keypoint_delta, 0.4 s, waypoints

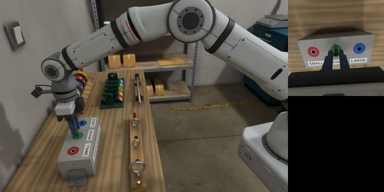R -249 422 519, 0 100 0, -8 0 100, 16. Base. Camera 535, -2 50 86, 100 4 0

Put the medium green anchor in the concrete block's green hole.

R500521500502499485499499515 B500500500
